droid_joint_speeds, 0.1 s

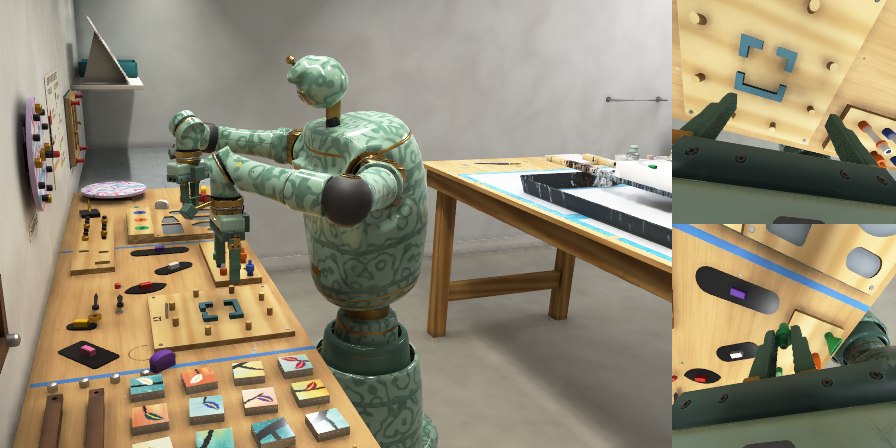R joints 104 44 -76 117 -128 128 88, 455 -176 120, 0 1 -100, -86 -51 -1, 18. L joints 114 56 -92 119 134 -113 100, 460 242 95, 1 0 -100, 0 -100 0, 110. Torso joints 216. Base. Camera 753 1453 557, -39 -88 -28, -92 40 3

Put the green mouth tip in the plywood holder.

[0.04, 0.31, -0.24, -0.69, -0.04, -0.23, -0.88, 1.00, 0.00, 0.00, 0.00, 0.00, 0.00, 0.00, 0.00, 0.00, 0.000, 0.000, 0.000, 0.00]
